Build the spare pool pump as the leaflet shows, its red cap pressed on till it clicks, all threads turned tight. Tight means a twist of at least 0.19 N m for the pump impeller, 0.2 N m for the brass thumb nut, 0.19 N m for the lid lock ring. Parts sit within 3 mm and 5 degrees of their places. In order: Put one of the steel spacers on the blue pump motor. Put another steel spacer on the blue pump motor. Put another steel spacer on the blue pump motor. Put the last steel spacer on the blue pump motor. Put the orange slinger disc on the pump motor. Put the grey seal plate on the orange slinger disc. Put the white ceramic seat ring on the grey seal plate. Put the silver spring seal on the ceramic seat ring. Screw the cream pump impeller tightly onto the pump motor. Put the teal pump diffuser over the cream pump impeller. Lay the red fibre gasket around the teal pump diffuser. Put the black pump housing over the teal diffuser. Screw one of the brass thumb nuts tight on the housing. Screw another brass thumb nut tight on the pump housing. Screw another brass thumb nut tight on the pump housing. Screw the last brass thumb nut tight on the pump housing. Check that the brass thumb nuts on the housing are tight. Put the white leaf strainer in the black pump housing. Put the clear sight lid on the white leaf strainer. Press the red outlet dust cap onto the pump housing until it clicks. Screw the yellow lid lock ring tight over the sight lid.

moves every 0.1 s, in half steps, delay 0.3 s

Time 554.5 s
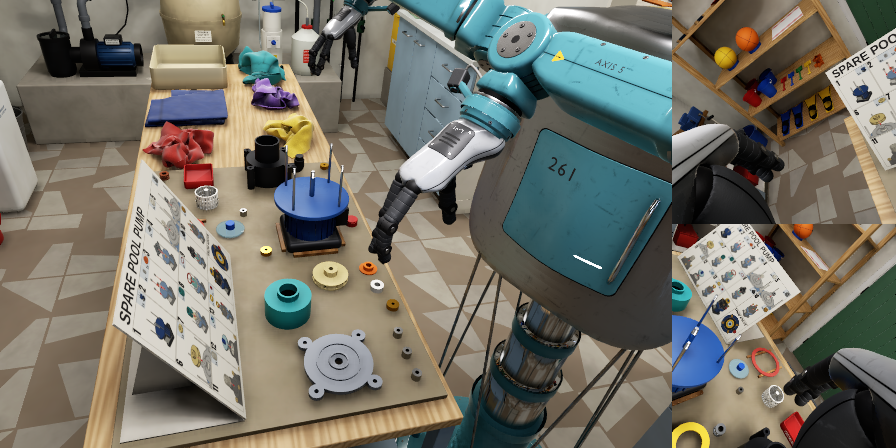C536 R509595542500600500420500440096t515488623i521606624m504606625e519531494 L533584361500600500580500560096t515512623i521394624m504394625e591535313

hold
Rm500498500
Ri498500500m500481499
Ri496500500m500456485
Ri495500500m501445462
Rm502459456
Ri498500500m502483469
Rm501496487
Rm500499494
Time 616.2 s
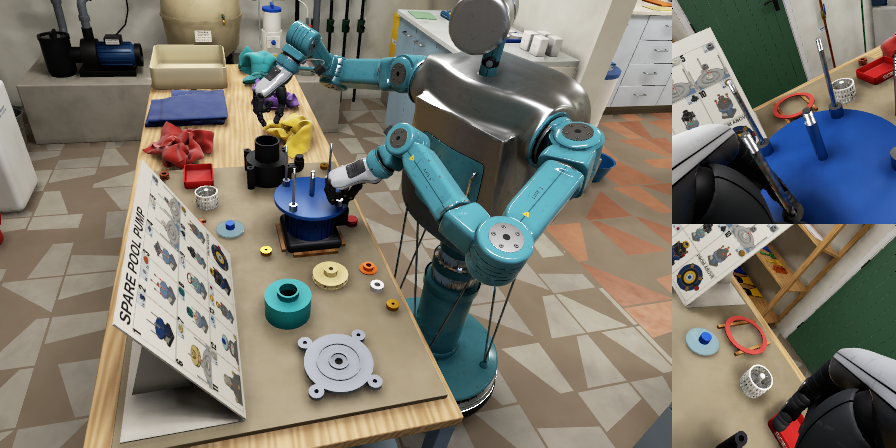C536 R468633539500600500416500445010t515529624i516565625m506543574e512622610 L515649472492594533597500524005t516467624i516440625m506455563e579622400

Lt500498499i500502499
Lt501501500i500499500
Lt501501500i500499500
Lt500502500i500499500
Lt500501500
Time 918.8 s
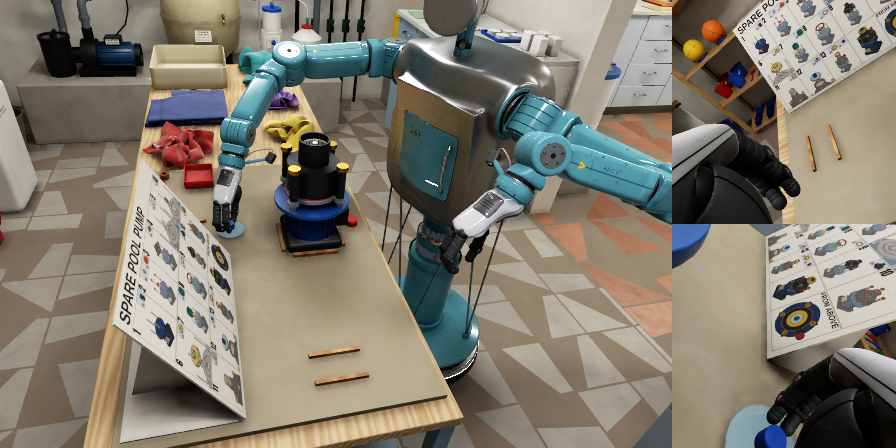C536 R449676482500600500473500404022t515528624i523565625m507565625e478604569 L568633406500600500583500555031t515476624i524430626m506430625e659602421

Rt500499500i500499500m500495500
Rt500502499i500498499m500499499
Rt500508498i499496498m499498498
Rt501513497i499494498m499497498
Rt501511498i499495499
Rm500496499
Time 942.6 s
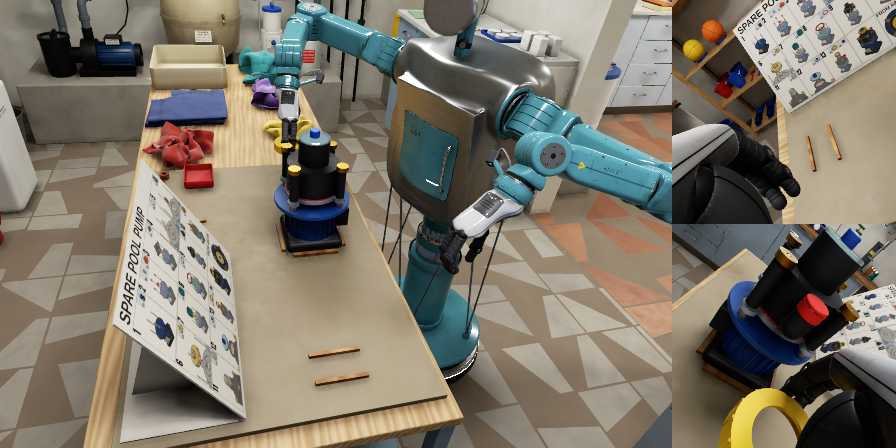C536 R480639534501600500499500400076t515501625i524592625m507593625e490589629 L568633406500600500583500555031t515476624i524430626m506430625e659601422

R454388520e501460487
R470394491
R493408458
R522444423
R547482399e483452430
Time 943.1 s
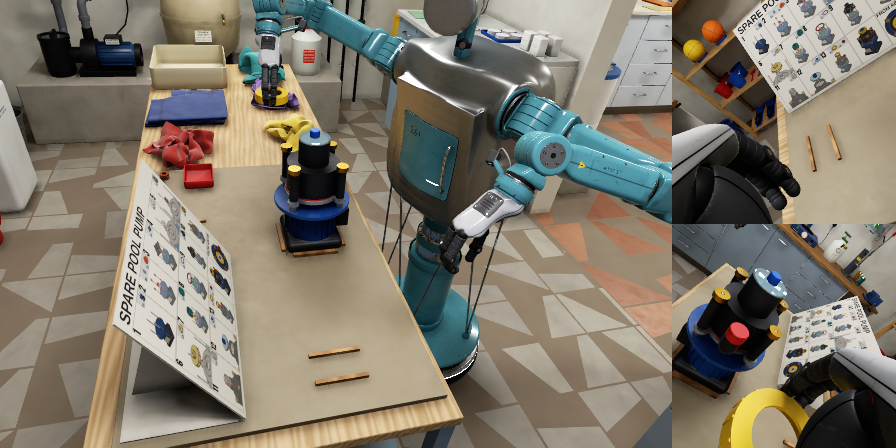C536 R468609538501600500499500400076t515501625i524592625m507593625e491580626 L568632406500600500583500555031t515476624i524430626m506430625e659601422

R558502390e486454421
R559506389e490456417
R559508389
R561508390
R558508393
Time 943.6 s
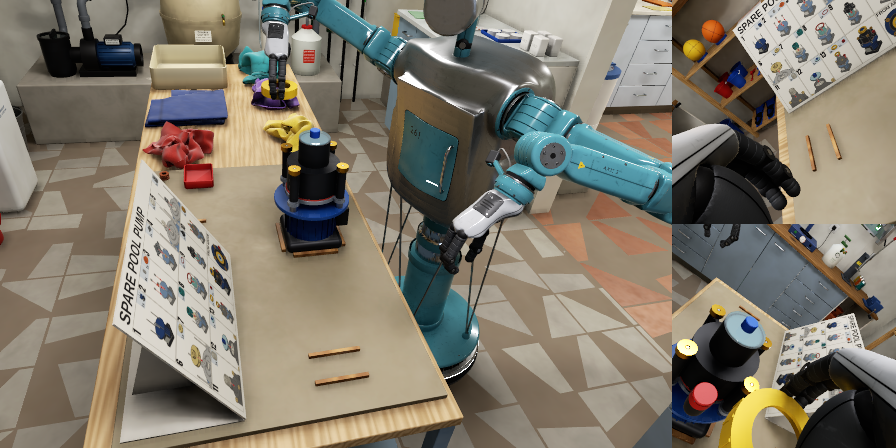C536 R478602516501600501499501400076t514501625i524592625m507593625e487570611 L568633406500600500583500555031t515476624i524430626m506430625e659602421

R555508399e510472406
R545506419e514476423
R530504444
R514502473
hold
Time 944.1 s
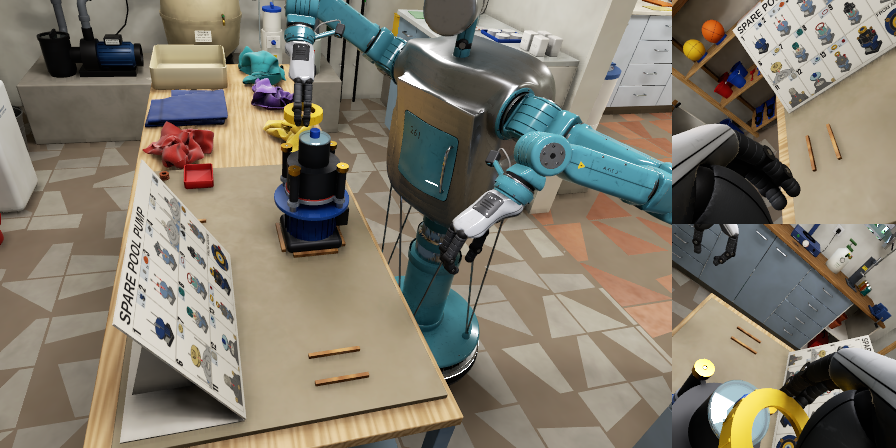C536 R494604488501600501499501400076t515501625i524592625m507593625e487561585 L567633406500600500583500555031t515476624i524430626m506430625e659602421

hold
hold
Rt503527499i498485500
R500502500
R506512500
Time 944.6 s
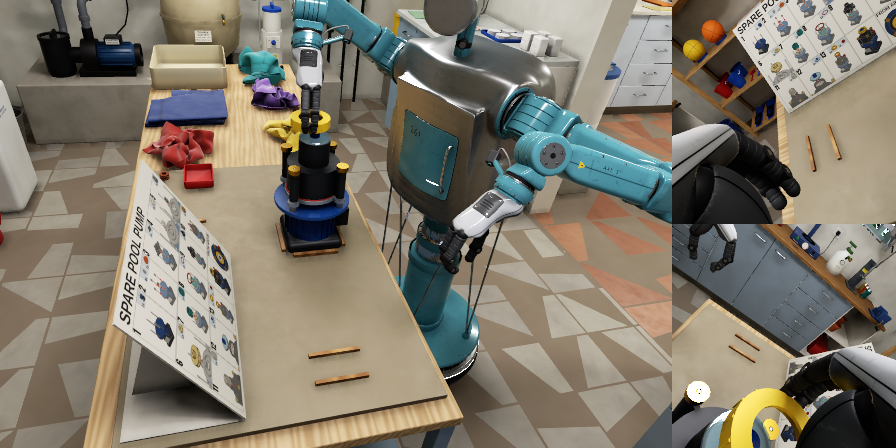C536 R497604482501600500499500400076t514501625i524592625m507593625e488559578 L568633406500600500583500555031t515476624i524430626m506430625e659601422

R510522501501500501500
R513526501503500500500
R513522501
R507520501
R501518501
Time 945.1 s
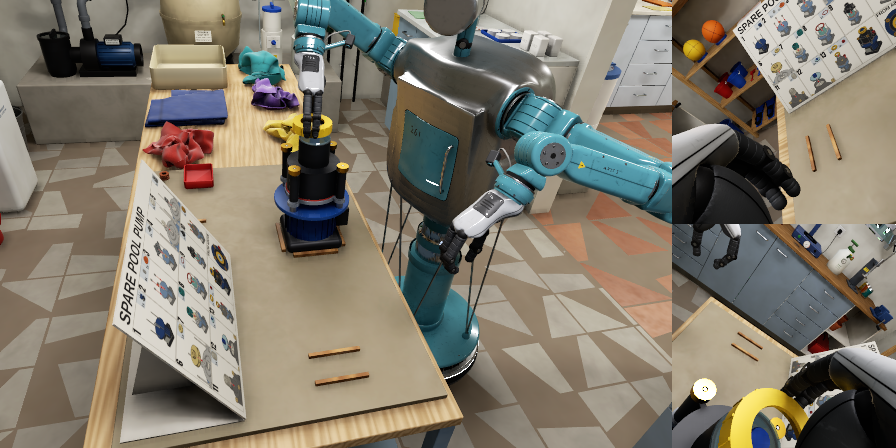C536 R498608482500600501498501400076t516501625i524592625m507593625e488560578 L568633406500600500583500555031t515476624i524430626m506430625e659601422

R500518500t500527499
R500514500
R500508500
hold
hold
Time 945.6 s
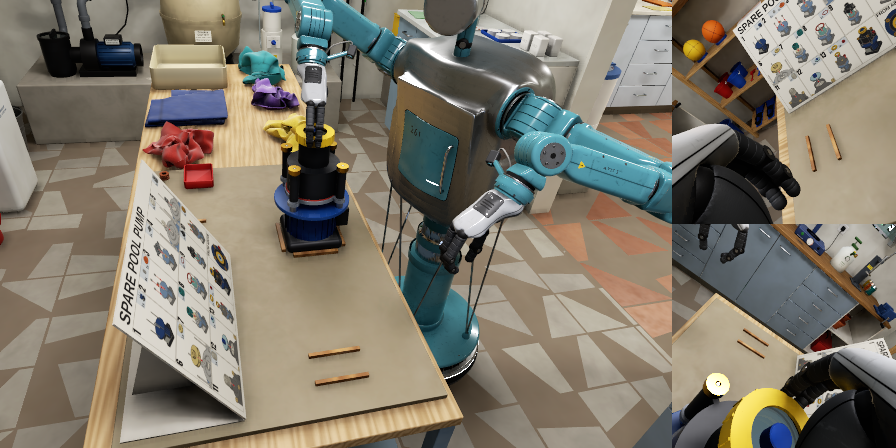C536 R499613482501600501499501400076t515501625i524592625m506593625e487561577 L567633406500600500583500555031t515476624i524430626m506430625e659601422

R500502500501528501500e523466499
R500502500501560501500
R500502500501580499500
R500502500501582499500t501520500i499489501m500491500
R500502500500554500500t501507500i500496500m500497500
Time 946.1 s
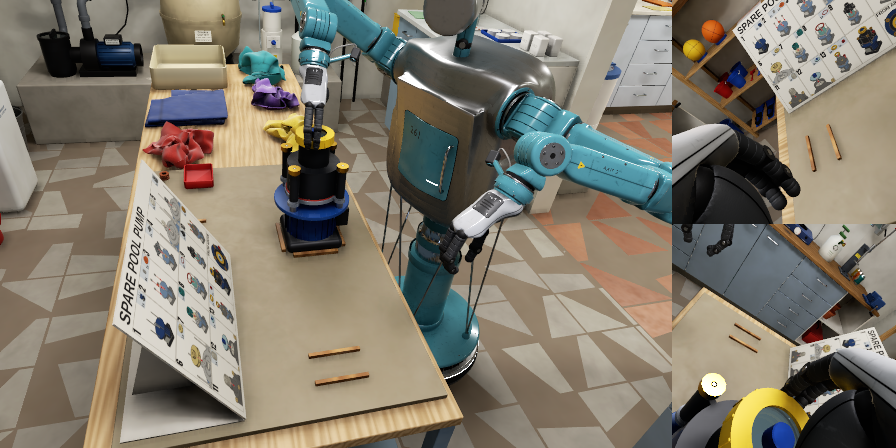C536 R499613482500600501477501403076t515501625i524592625m507593625e492555577 L568633406500600500583500555031t515476624i524430626m506430625e659602421

R500502500500522500500t501500500i500501500m500501500
Rt501499500i500501500m500501500
Rt501499500i500502500m500502500
Rt500498500i500502500m500502500
R500500500t500495500i500507500m500506500
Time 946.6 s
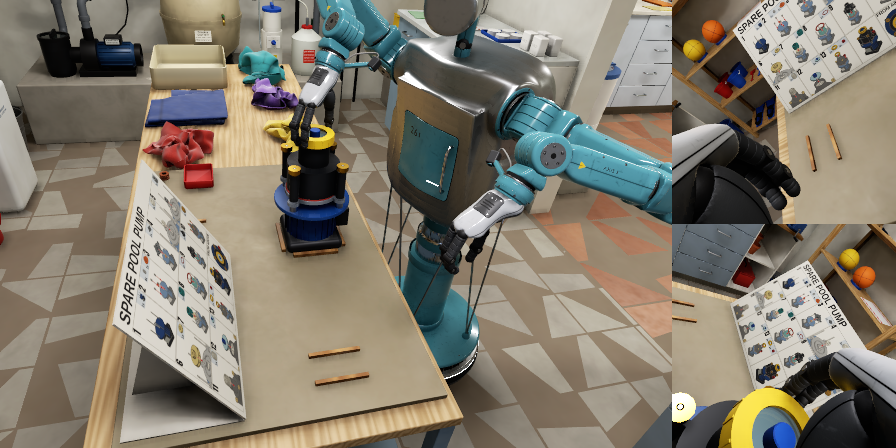C536 R499613482501600500441501419080t515499624i524594625m507595625e500547572 L567633406500600500583500555031t515476624i524430626m506430625e659602421

Rt500493500i499505501m500506500
Rt500496500i499504500
hold
R500496500
R499482499500500503500
R497468497
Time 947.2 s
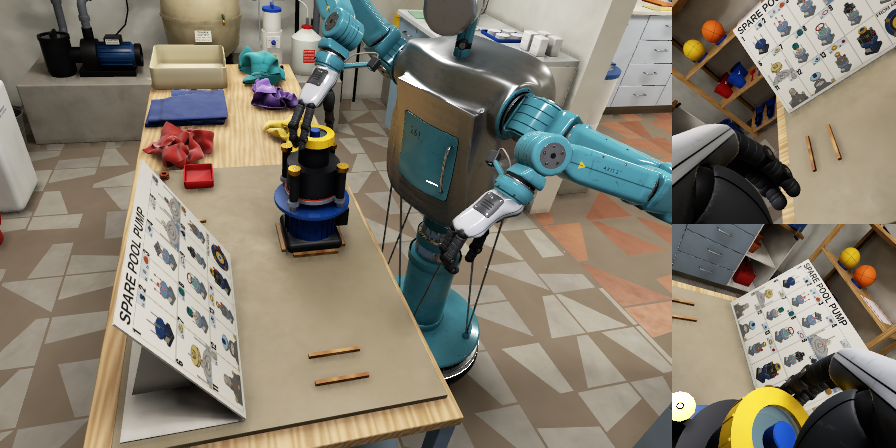C536 R499613482502600500441501419094t515492624i524601626m507601625e500547572 L567633406500600500583500555031t515476624i524430626m506430625e659602421

R491474486
R485490478499500501500
R491506478
R502512480
R514508473
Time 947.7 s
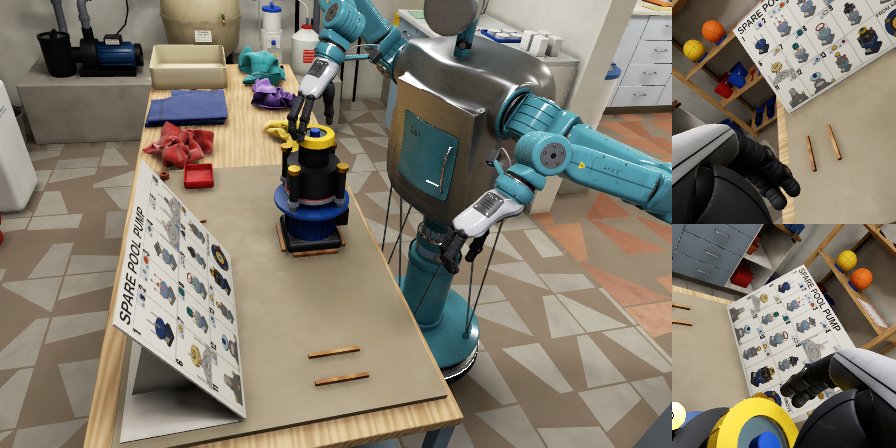C536 R498608481500600500441500419093t515493624i523601625m507601625e500547571 L568633406500600500583500555031t515476624i524430626m506430625e659602422

R521506460
R511506444t503502501e498522449
R492504438
R467504448
R449504461t503505502
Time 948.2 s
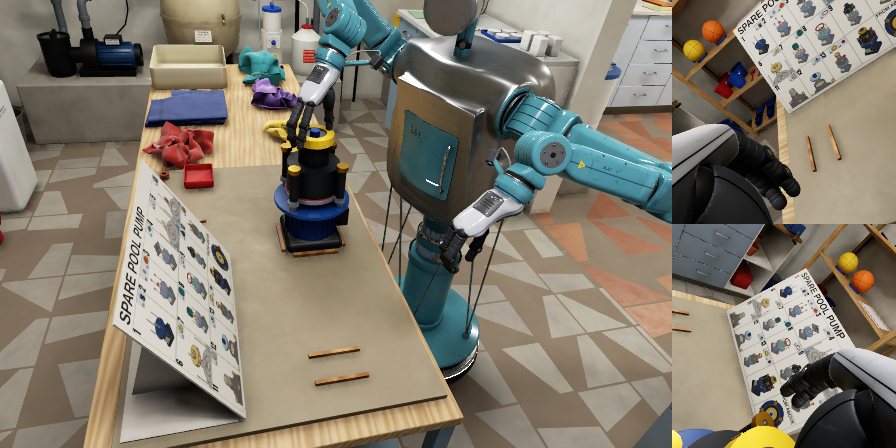C536 R500610472500600500441500419096t513490623i523602625m507601625e501549562 L568633406500600500583500555031t515476624i524430626m506430625e659601422

R439504484t502506502
R435504508
R443504532t499507502
R458504551t497506501e479496552
R481504562t496505501e487486561
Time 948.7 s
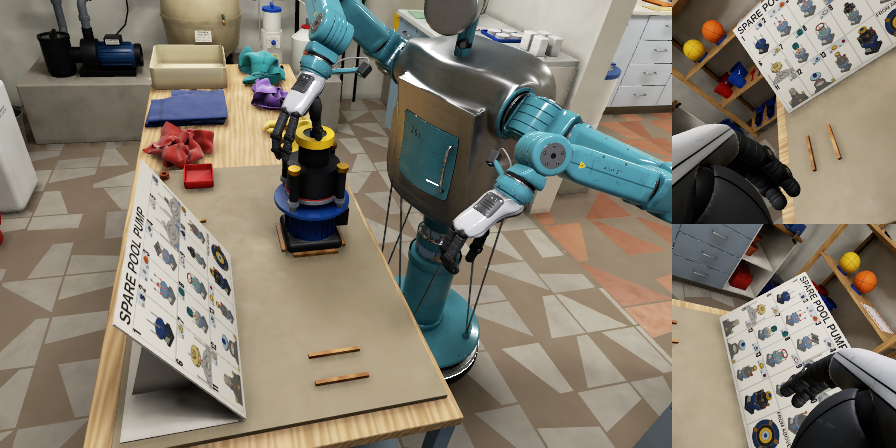C536 R489610463501600501441501419096t518490624i523602625m507601625e497557556 L568633406500600500583500555031t515476624i524430626m506430625e659601422

R505506565t495503500
R531506555
R548508542t496500499
R560508517t497498499
R562508495t497496499e522480485
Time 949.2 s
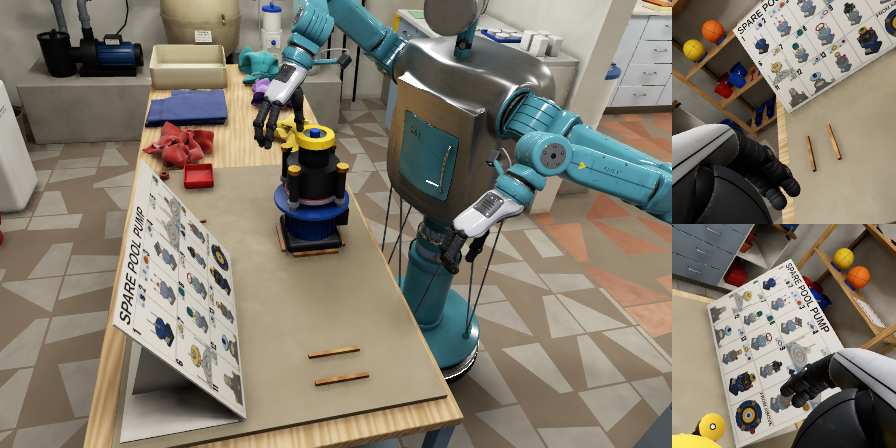C536 R483610475500600500441500419090t517496625i523602625m507601625e494555568 L568633406500600500583500555031t515476624i524430626m506430625e659602421

R555508469t499495499e525484461
R542508452t501495499e522494447
R517506440t503496500e516506444
R493504437t504499500
R468504446t505501501
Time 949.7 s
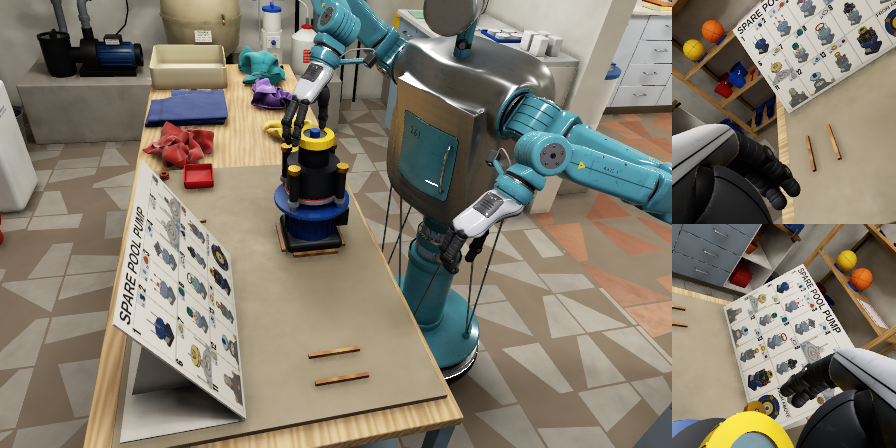C536 R497610477500600500441500419092t511495624i523602625m507601625e498550568 L567633406500600500583500555031t515476624i524430626m506430625e659602421

R450502460
R439502484t503504502
R435502508t501506502
R443504532t500506502e479504535
R458504551t498506502
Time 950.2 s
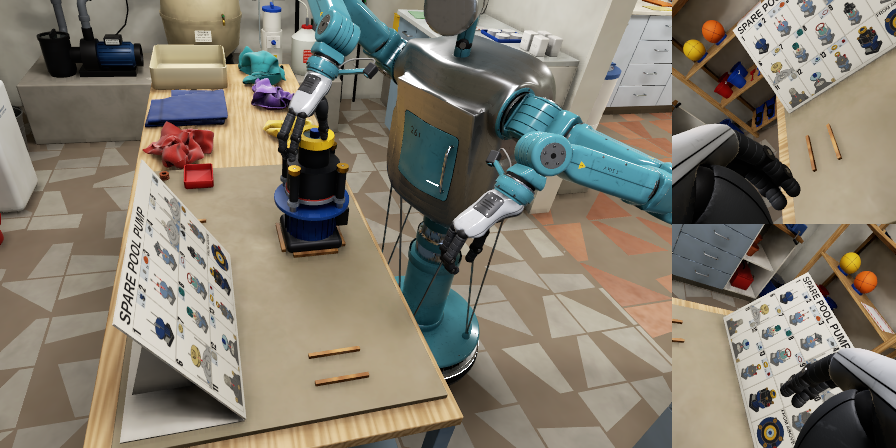C536 R494611463500600501441501419096t516488623i523602625m507601625e499555555 L568633406500600500583500555031t515476624i524430626m506430625e659602421

R483504563
R505506565t496504501
R531506555t496502500
R548506542t496501500e510478534
R560508517t497499499e519476509
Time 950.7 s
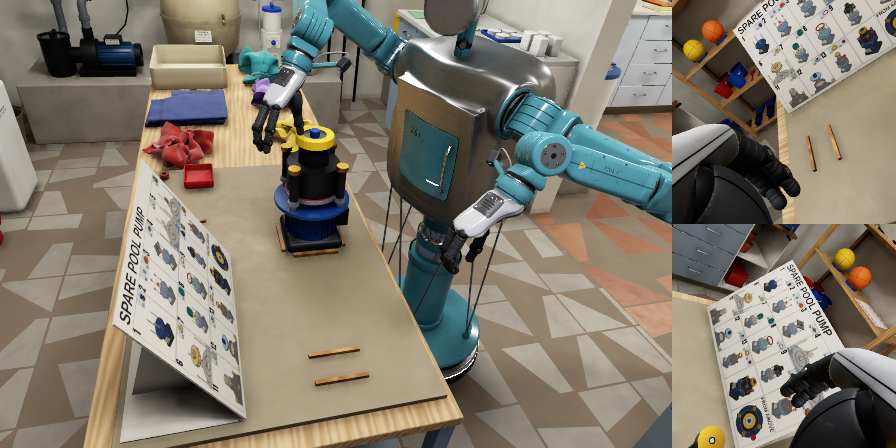C536 R483610473500600500441500419092t518494625i523602625m507601625e494555568 L568633406500600500583500555031t515476624i524430626m506430625e659602422

R562508495t498497499e521480484
R555508469t500497499e521488462
R542508452t502496499e522496447
R517506440t504497500e516508441
R493504437t505499500e511516444
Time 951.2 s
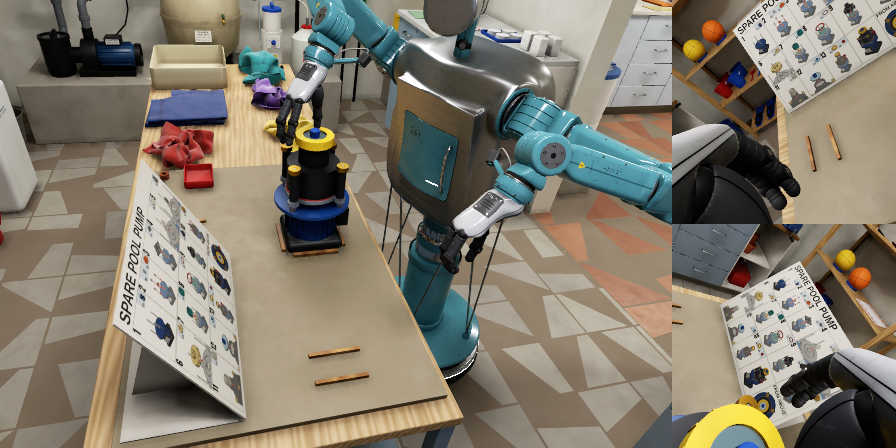C536 R496610478500600500441500419091t511495625i523602625m507601625e498550568 L568633406500600500583500555031t515476624i524430626m506430625e659601422

R469504445t505501501
R450504460t504503501
R439502484t503505501
R435502508t501506502
R443502532t499506502
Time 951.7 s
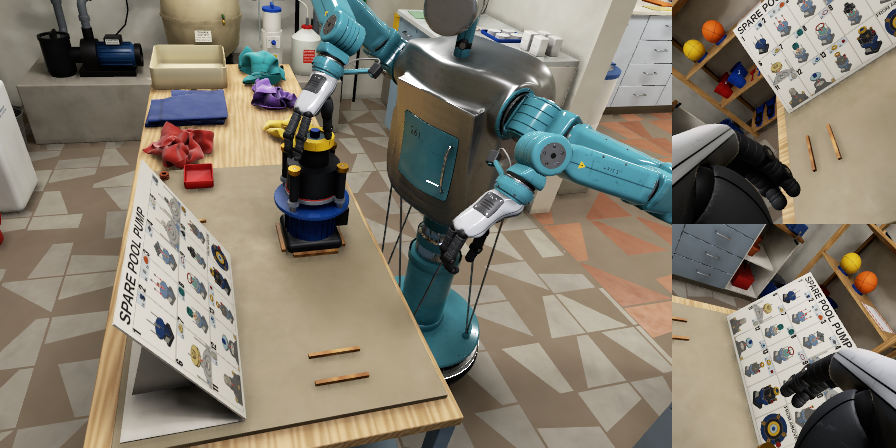C536 R497611465500600501441501419096t515488623i523602625m507601625e500553557 L568633406500600500583500555031t515476624i524430626m506430625e659602421

R458504551e479496552
R483504563t497504501
R505506565t495503500
R529506557t494500500
R548508542t494497499
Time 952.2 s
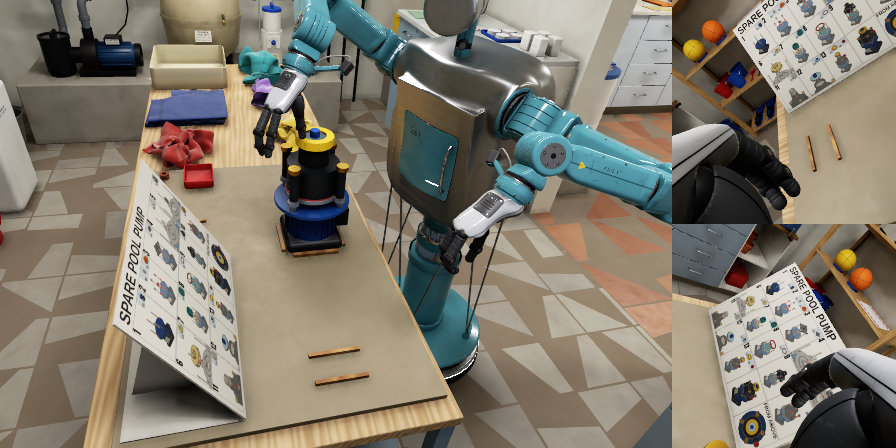C536 R483611470500600500441500419092t520494625i523602625m507601625e494556565 L568633406500600500583500555031t515476624i524430626m506430625e659602421

R562510519t496493498e516478506
R562508498t499493498e522478488
R546496488t502494498e518484484
R527484492t504496499e512488492
R515486514t504498500e508488512
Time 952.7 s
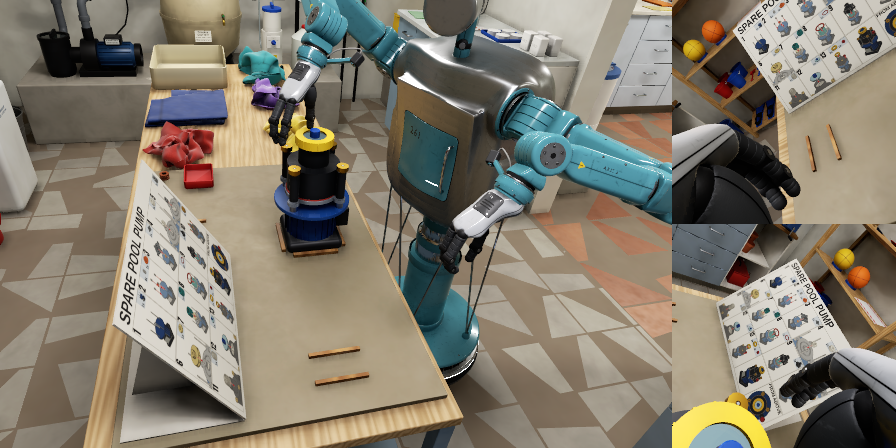C536 R491611480500600500441500419089t511497625i523602625m507601625e495552572 L567633406500600500583500555031t515476624i524430626m506430625e659602421

R513498531t503500501
R507510525
R502518510t501502501
R500528500
R500528497t500503500i500496500m500498500
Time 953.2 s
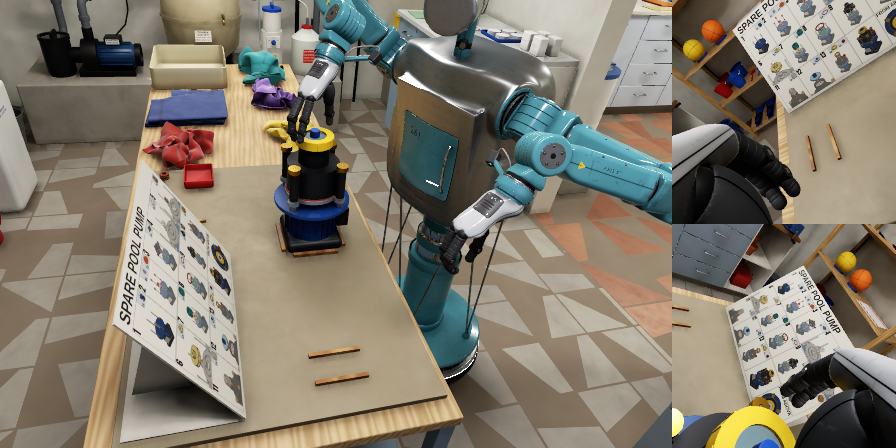C536 R499609482500600500441499419096t515490624i523602625m507601625e498549573 L568633406500600500583500555031t515476624i524430626m506430625e659602422

R499518499t500504500i500494500m500495500
Rt500504500
Rt500504500i500495500m500495500
Rt500504500i500495500m500495500
Rt499500500i500494500m500495500
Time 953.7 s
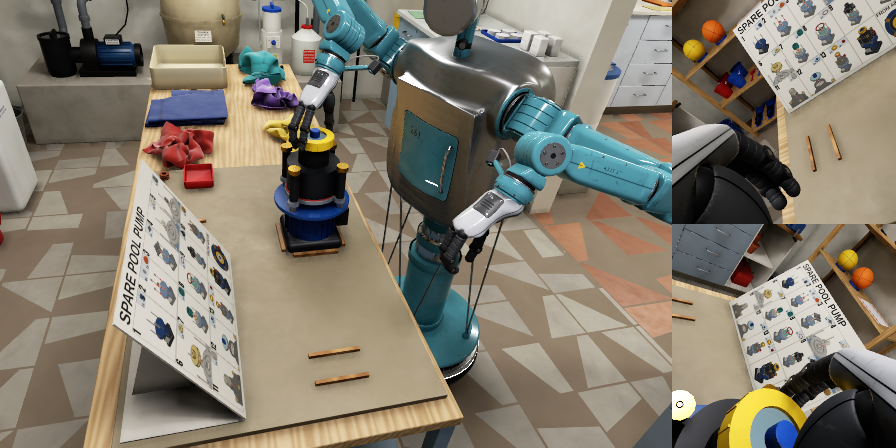C536 R499615482500600500441500419087t516496625i523596625m507598625e497550572 L568633406500600500583500555031t515476624i524430626m506430625e659602421

R500500500i501500500m500495500
Rm500495500
Rt500506501i500496501m500499500
Rt500517501i499490500m500494499
Rt501526500i499486500m500488499
Rt501528500i499485500m500486499
Rt501528499i499484500m500486498
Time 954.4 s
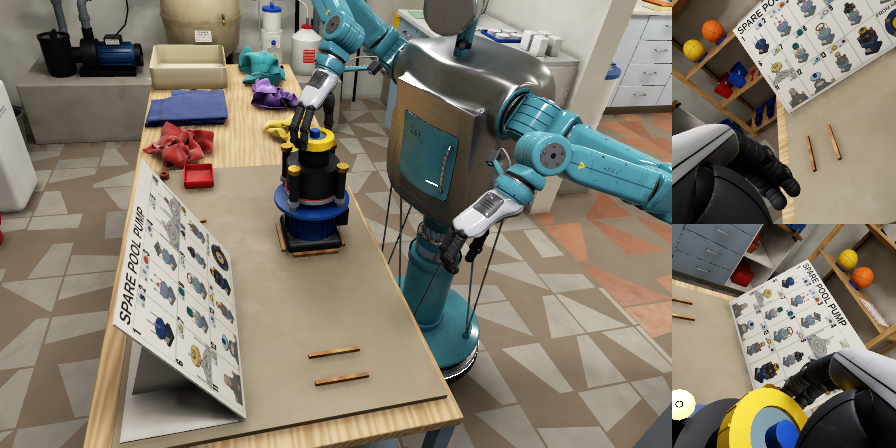C536 R499615482500600500441500419076t516500625i524591625m507591625e497550572 L567633406500600500583500555031t515476624i524430626m506430625e659602421

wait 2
R500500500500508500500
R500500500500518500500
R500500500500524500500
R500498500500524500500
R499498501501524501500e522484482
R499500501500524500500t505527500i498485500
R500500500500518500500
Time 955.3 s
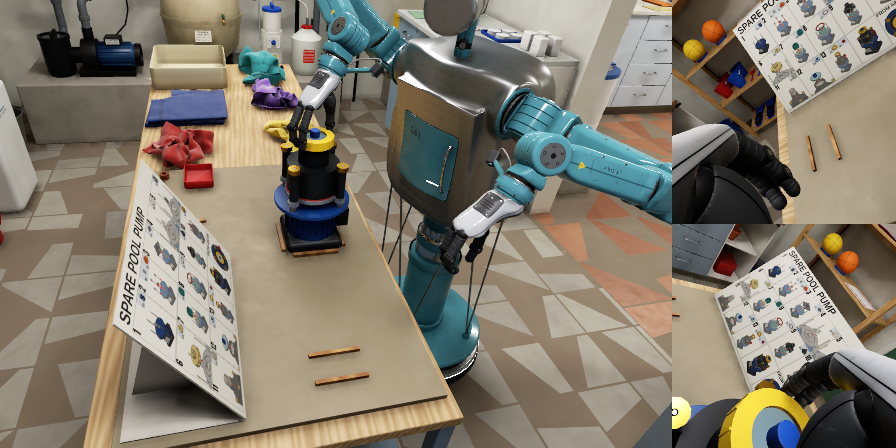C536 R499615482500600500430500429076t513500624i525591625m507591625e499548569 L568633406500600500583500555031t515476624i524430626m506430625e659602421

R499498501500512500500
R499498501500510500500t506528500m498486499
R500500500500510500500
R500500500500510500500
R499498501500510500500t507528500i497485500e500502492
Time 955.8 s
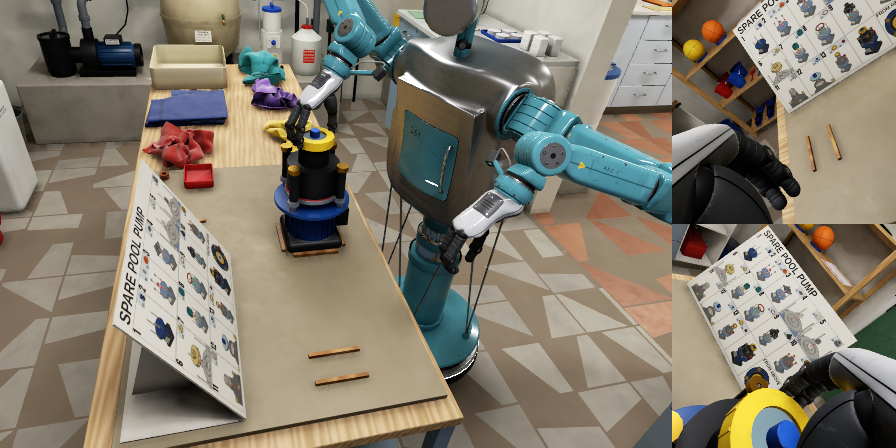C536 R499615482500600500421500439076t513500625i525591625m507591625e502546567 L568633406500600500583500555031t515476624i524430626m506430625e659602421

R499498501501510501500e497506492
R500500500500510500500
R500500500500510500500
R500498500500510500500e498504493
R500500500500510500500e494508492
